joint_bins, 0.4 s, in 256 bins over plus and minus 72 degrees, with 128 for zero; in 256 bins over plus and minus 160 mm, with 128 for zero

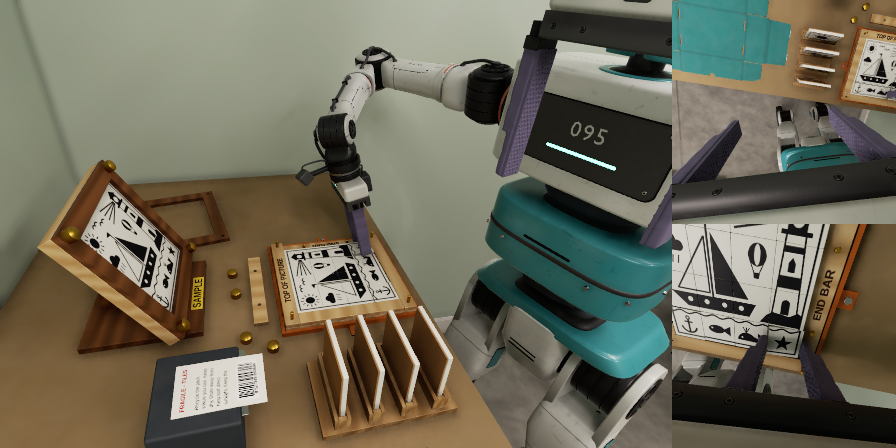R joints 82 84 -96 128 96 -82 58, 270 -312 893, -21 16 -96, -29 -95 -9, 47. L joints 144 28 -104 96 138 -98 65, 358 105 1237, 0 0 -100, 0 -100 0, 128. Torso joints 388. Base. Camera 708 259 1391, -46 -71 -53, -85 52 5

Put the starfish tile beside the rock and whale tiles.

128 128 128 128 128 128 128 124 128 128 128 128 128 128 128 255 128 128 128 128
